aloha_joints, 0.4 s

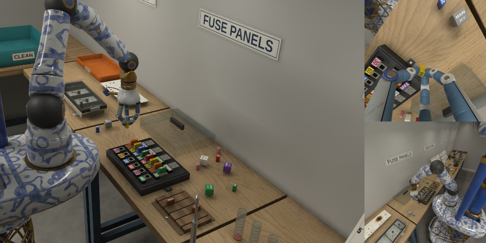R joints -60 32 -45 120 35 41 -23, 421 155 97, 1 1 -100, 96 27 1, 5, tips 0 -20 146, 5 2 147, -5 2 147. Torso joints 541. Base. Camera -241 -1103 874, 52 71 -48, 82 -56 7
[-1.049, 0.564, -0.779, 2.091, 0.615, 0.718, -0.409, 0.03, 0.000, -0.020, 0.146, 0.005, 0.002, 0.147, -0.005, 0.002, 0.147, 0.541, 0.000, 0.000, 0.000]

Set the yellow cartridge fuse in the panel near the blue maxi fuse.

[-1.003, 0.444, -0.889, 2.342, 0.626, 0.601, -0.464, 0.13, 0.000, -0.001, 0.135, -0.021, -0.013, 0.124, 0.022, -0.012, 0.124, 0.541, 0.000, 0.000, 0.000]
